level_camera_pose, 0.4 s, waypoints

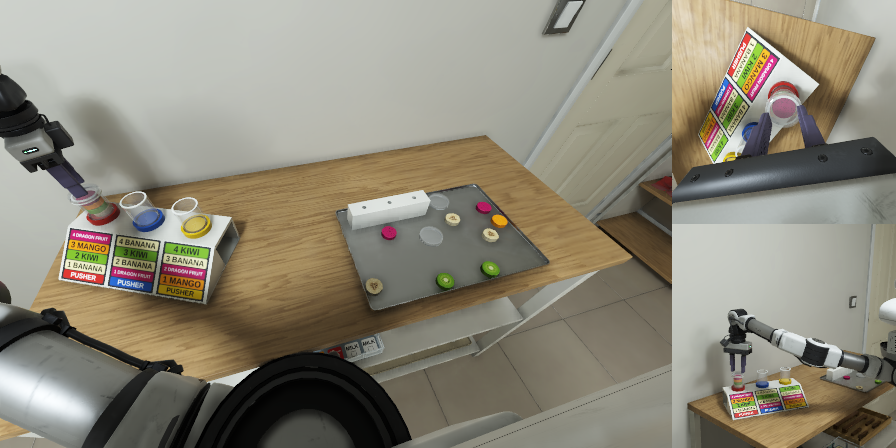R -511 341 401, -1 100 1, -63 -1 77, 37. Base. Head -15 49. Camera 506, 0 75 66, 100 0 0
R372585350499600501437499577037 B500500500 E500500

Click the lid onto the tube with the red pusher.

R372586350500600501437499577028
